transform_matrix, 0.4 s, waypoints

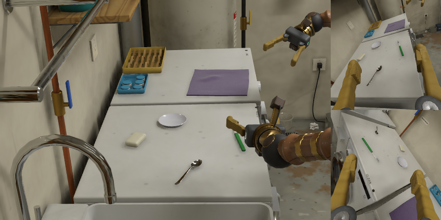R 273 -459 202, 65 69 -31, 76 -57 31, 100. L 406 128 239, 19 -97 -17, -98 -17 -10, 100. Camera 497 1319 849, 9 -90 -43, -100 -8 -6
right matrix: -0.036 0.761 0.648 0.273 0.438 -0.571 0.695 -0.459 0.898 0.309 -0.313 0.202; gripper: 0.100
left matrix: -0.065 -0.980 0.188 0.406 -0.184 -0.173 -0.968 0.128 0.981 -0.098 -0.169 0.239; gripper: 0.100

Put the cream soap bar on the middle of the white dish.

right matrix: 0.161 0.528 0.834 0.418 0.350 -0.820 0.452 -0.378 0.923 0.219 -0.317 0.175
left matrix: -0.065 -0.980 0.189 0.407 -0.185 -0.174 -0.967 0.127 0.981 -0.098 -0.171 0.239
